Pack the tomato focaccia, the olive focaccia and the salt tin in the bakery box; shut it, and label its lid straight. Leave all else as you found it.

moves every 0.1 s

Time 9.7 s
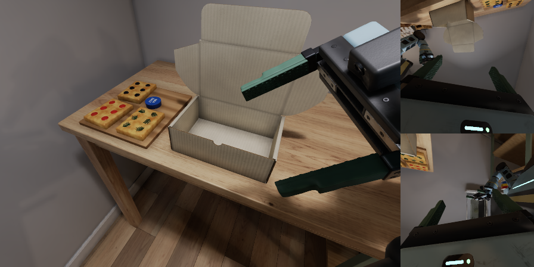C542 R515533287414550499513520403110e611564300 L424543278569508572434465567110e390606202

hold
R500498500 L500498500
R500493500e502491498 L500492500e496490494
R500486499e504483496 L500485499e494481490
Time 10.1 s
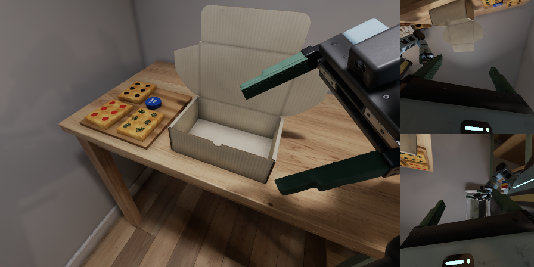C542 R515532288414550499513521403110e611565300 L424542279569507572434465567110e389606202

R500479499501500500500e504477495 L500480499501500501500e494475489
R500475499e502474497 L500475499e493472492
R500471499e501472498 L500471500e492469495
R501474499500500500500e502474495 L500474500e496472495
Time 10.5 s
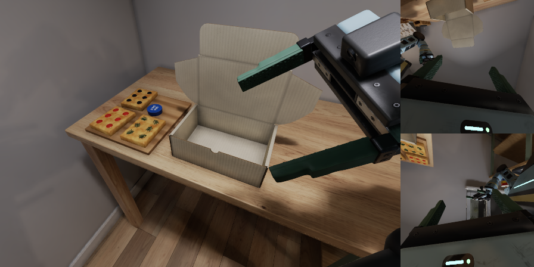C542 R514531291413550500513521403110e611563303 L423541282569507572434464567110e385604202

R501476499501500500500e503476494 L500476499e499474494
R500478500e503477493 L500477499501500500500e501475494
R500477500e504477492 L500477499e501475494
R500478500e504477491 L500478500e502475494
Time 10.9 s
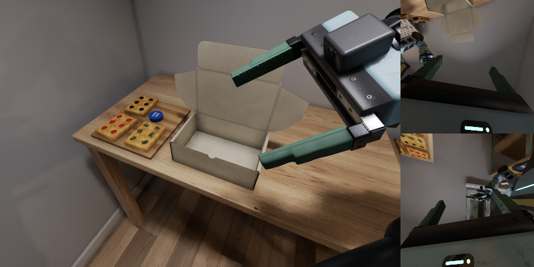C542 R513532295413550500513522403110e610564305 L421542286569507572435464566110e383604204

R500477499e504477490 L500477500e501474494
R500477499501500501500e504476489 L500477500e501473493
R500479499e504477488 L500479499e502474492
R500480500e504478487 L500480500e502475492
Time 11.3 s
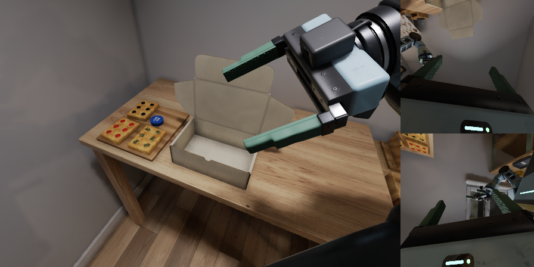C542 R511534303413549500513523404110e609565308 L419544294569506572435464566110e381604210

R500481501e503478487 L500481500e502474491
R500485502499500499500e503480485 L500485501e502476489
R499491503498500499500e504485483 L500493502499500500500e504479487
R499499503498500499500e503493488 L499501503498500499500e501487489
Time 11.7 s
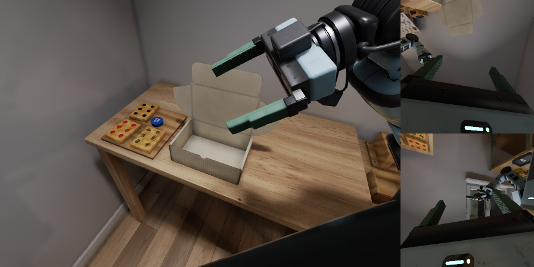C542 R507538314413550499513522403110e608567313 L416548305569507572435464567110e379603216

R499503503 L499504503
hold
hold
hold
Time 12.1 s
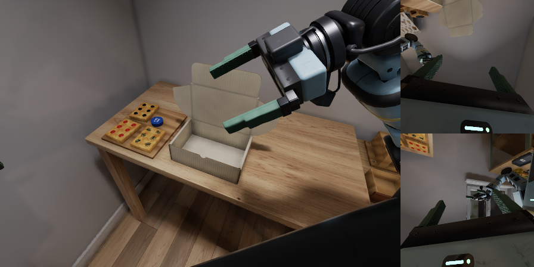C542 R507539315414550499513520403110e608567311 L416549306569507572434466567110e379602215

hold
B502502496
B506506487
B511511474
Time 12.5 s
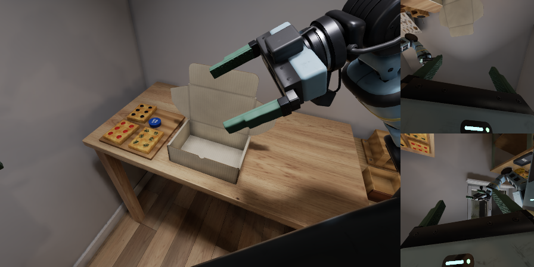C542 R507539315414550499513521403110e607567313 L416549306569507572434465567110e379602214

B517516462
B522521451
R499500501 B526525442
B530528434
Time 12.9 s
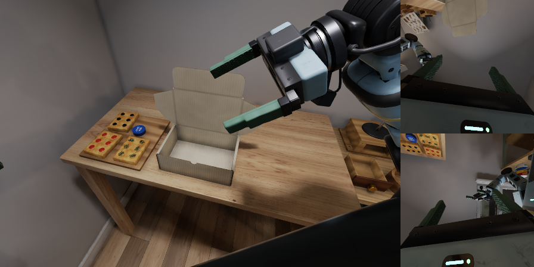C542 R507539315414550499513521403110e608567313 L416549306569507572434465567110e381602211

B533530428
B535531424
B535532423
B535532423
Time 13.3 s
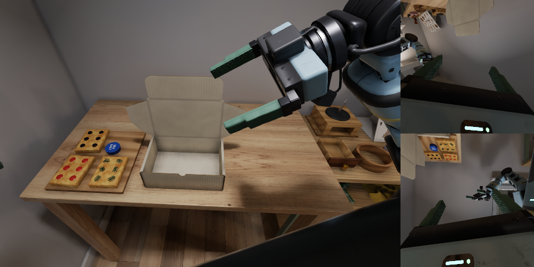C542 R507539315414550499513521403110e608567313 L416549306569507572434465567110e382602210

B534530425
B532529430
B529527436
B525523444
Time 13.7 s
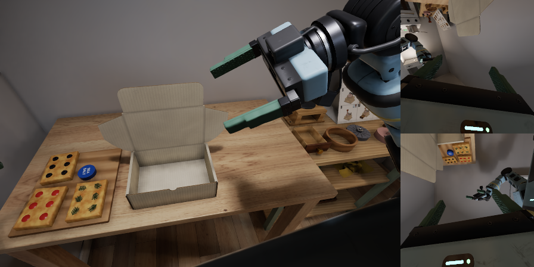C542 R507539315414550499513521403110e608567313 L416549306569507572434465567110e382602211

B521519453
B516515464
B510510476
B505505488
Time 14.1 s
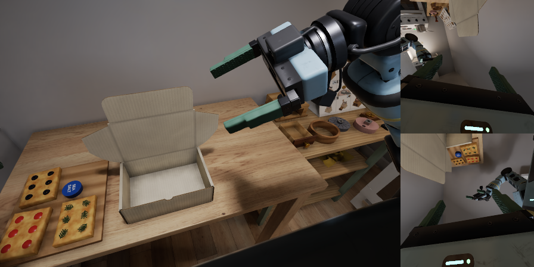C542 R507539315414551499513521403110e608566311 L416549306569507572434465567110e380602214

hold
hold
hold
hold
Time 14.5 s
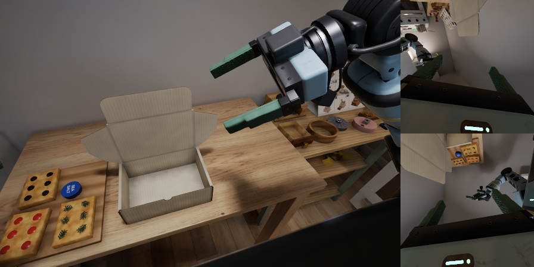C542 R507539315414550499513521403110e608567312 L416549306569507572434465567110e379602215

hold
R500504504491500505500 L499502501499501490500
R502509509481500511500 L498503502497502479500
R504513514473501517500 L496505504495502470500
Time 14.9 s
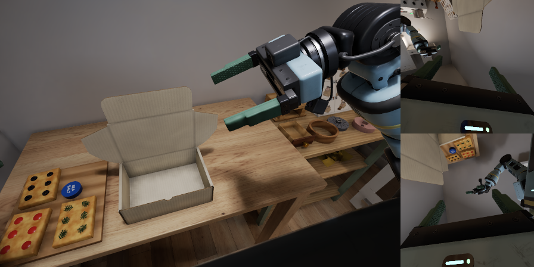C542 R508541317409540491512504401110e610572308 L415550306571495570430481569110e383606214

R505512516469503520500 L493505504495502465500
R505513517467504521500 L491507504495502463500
R505513518468505522500 L491507504495502462500
R506513520468507523500 L490508504495502462500
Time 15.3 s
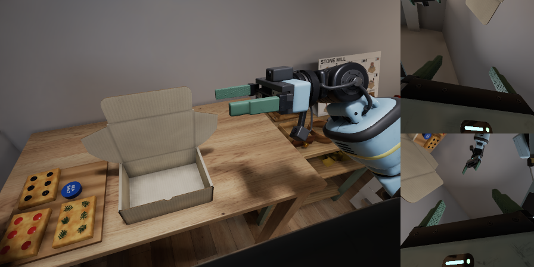C542 R510547325401503487511460409110e612590295 L412553308561463570434526571110e399618213

R508513520469509523500 L489509504495502463500
R510514520469510523500 L488510504494501463500
R510514521470510523500 L487511504494501463500
R511515522470511523500 L487512504494500462500
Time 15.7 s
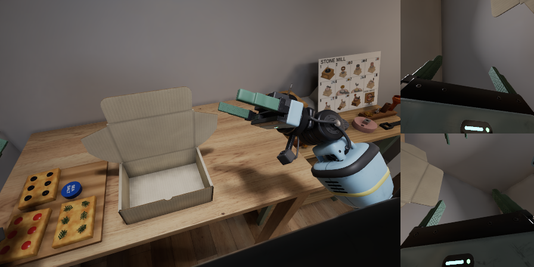C542 R514553334406467509519428433110e607607278 L406557310535442574461562568110e416625210

R513516522470512522500 L486513505494500462500e538509493
R515517521470513522500 L485514505494500463500e533506492
R516517521471514523500 L485516504493500463500e526503490
R516519521471514523500 L484519504493500463500e519501487
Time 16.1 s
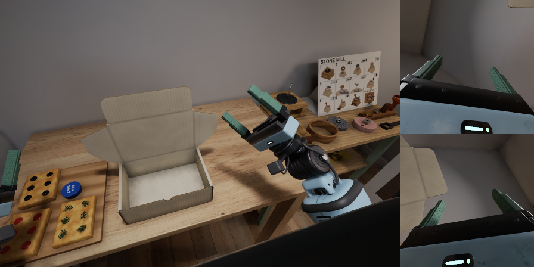C542 R521560343426450545536414464110e599618261 L400563312501440580502580560110e430628206

R517522522471514522500 L484521504494499463500e509500485
R519523521471514522500 L485522504494499463500
R521525520470514523500 L485524504493499463500
R521525519470513523500 L485524503492499463500
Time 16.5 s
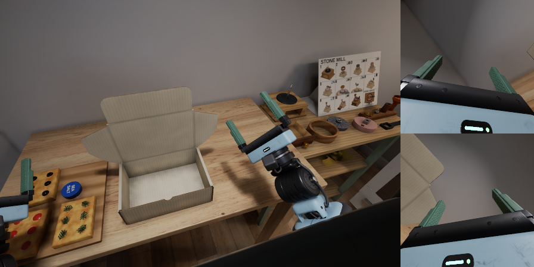C542 R529570352455458578560420492110e593622250 L393573314471456585546572552110e429627199

R521527519470513522500 L485526502491498464500
R522529517469513520500 L487529502488498465500
R523530515467512519500 L489529502486499466500
R522531513466511518500 L491528500484499467500
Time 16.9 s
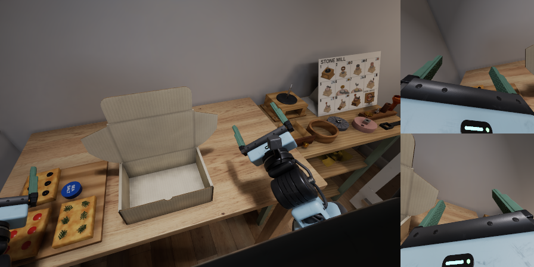C542 R539582359479490597581443512110e593622251 L388585314455492589577548543110e416624196

R521531510465509518500 L493528499482499468500
R520530505465508516500e505494525 L495527497480500470500
R520529500464506515500e506493528 L497525494478500471500
R520527495462505514500e504493530 L500523490476500471500
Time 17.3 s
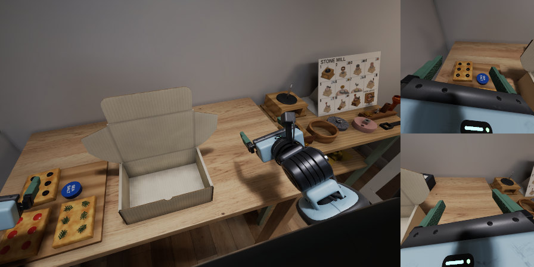C542 R547595360486537592594474524110e595620261 L386596312462538584592521532110e404620202

R518526490462503513500e503492529 L502523488475501472500
R514519489468501511500 L503517488478501477500
R511514489475500508500 L504513489482501482500
R506507493486500504500 L503507493490501490500
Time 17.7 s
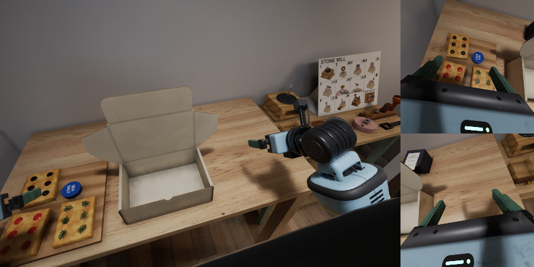C542 R553602356480569569596499528110e596617271 L388602308480570569596501528110e396616212

hold
hold
hold
L495515496496500499500
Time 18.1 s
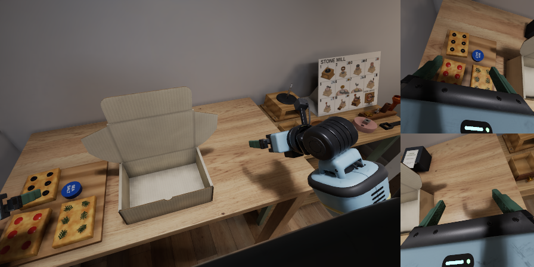C542 R553603356480571568596500528110e596617272 L387603307481571568596500527110e396616213

L490531492492501498500
L485545487490503498500
L483550485489503497500
L485545486491503497500
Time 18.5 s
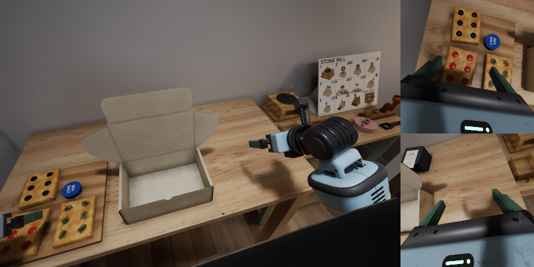C542 R553603356480571568596500528110e596617272 L381622302486581557597500524110e396616205

L488534489493502498500
L493519493
L498507498
L500501500500500500500
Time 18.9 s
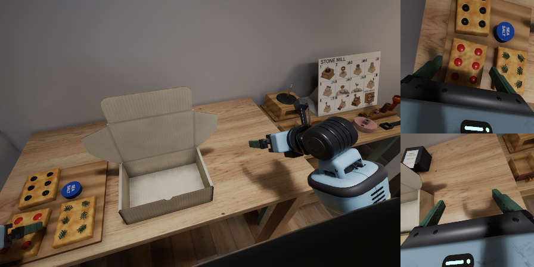C542 R553603356480570568596500528110e596617272 L379630300488584553597500523110e396615201

hold
L500500501
L500507503500501500500
L499515505
L499518506
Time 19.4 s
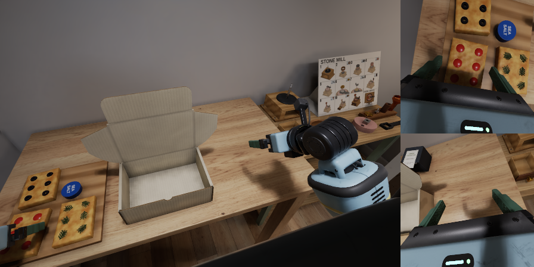C542 R553603356480570568596500528110e596617272 L378633301488584553598500522110e396616201

L499516506
L499512504
L500508501
hold
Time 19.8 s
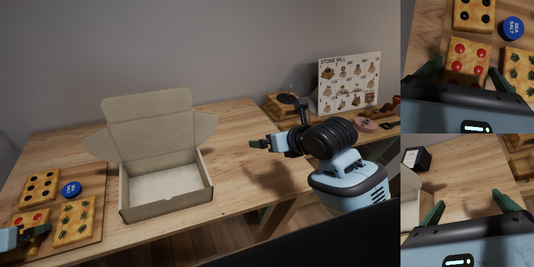C542 R553603356480570568596500528110e596617272 L378638303488584553598500522110e398617201

hold
L500500500500500500475
hold
hold
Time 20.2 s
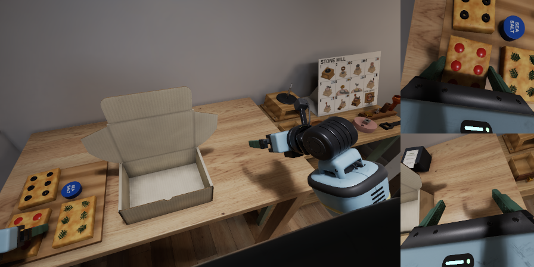C542 R553603356480570568596500528110e596617272 L378638303488584553598500522094e398617201

hold
hold
hold
hold
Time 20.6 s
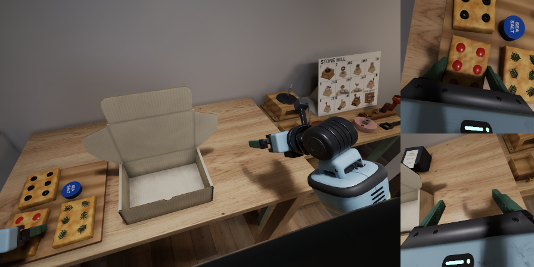C542 R553603356480570568596500528110e596617272 L378638303488584553598500522086e398617201

L500488500
L502474500500501500500
L510462504500506500500
L521458507500511500500
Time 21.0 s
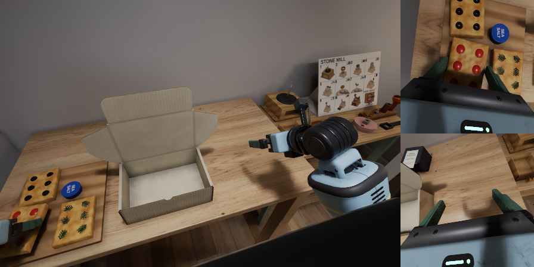C542 R553603356480570568596500528110e596617272 L381627303491584554599500516086e394615204

L533455511500514500500
L543457514500515500500
L549463517500512500500e498497542
L553469519500508500500e499494545
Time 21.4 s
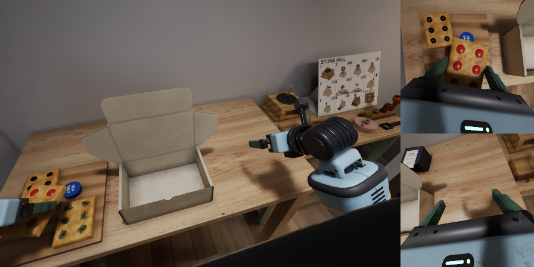C542 R553603355480571568596500528110e596616272 L400610309501584554600500497086e390612217

L556477522e496489544
L557484523500500500500e497485544
L558494524500497500500e505488544
L557501524500495500500e521497544
